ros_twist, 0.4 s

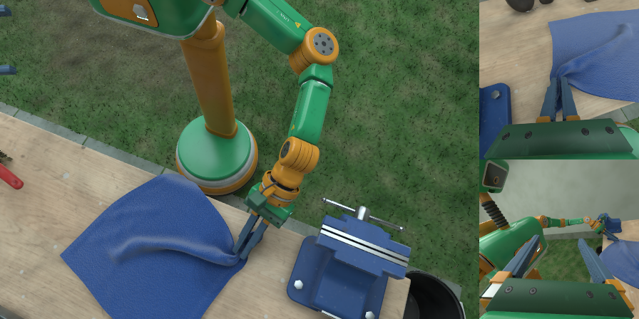R 335 -60 1186, -47 88 -7, 82 41 -40, 80. L 455 379 898, 74 -18 -65, -25 -97 -1, 8. Camera 512 440 1545, -33 -20 -92, -39 92 -6

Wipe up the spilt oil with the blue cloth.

right_twist: {linear: {x: -0.002, y: 0.001, z: 0.001}, angular: {x: 0.00, y: 0.00, z: 0.00}}
right_gripper: {position: 0.080}
left_twist: {linear: {x: -0.146, y: 0.008, z: 0.002}, angular: {x: 0.00, y: 0.07, z: 0.08}}
left_gripper: {position: 0.006}
